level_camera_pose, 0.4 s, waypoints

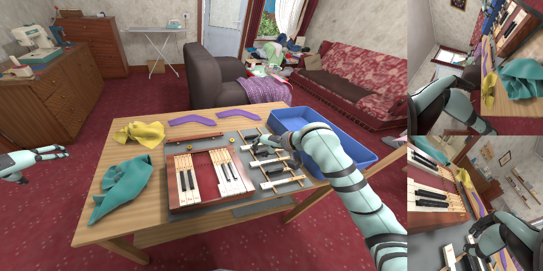R 232 425 363, -2 99 16, -69 -13 71, 21, tips 12 23 105, 20 56 106, 5 56 105. L -398 334 218, -20 87 46, -64 24 -73, 81, tips 13 10 103, 18 -89 104, 3 -90 105. Base. Head -12 33. Camera 547, 3 69 73, 100 -4 0
R558606341498599516431487571021t500500500i500500500m500500500 L401583305480587546436524427081t500500500i500500500m500500500 B500500500 E500500

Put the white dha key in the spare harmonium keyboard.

R574611347500600506467494594021t499500500 E501500
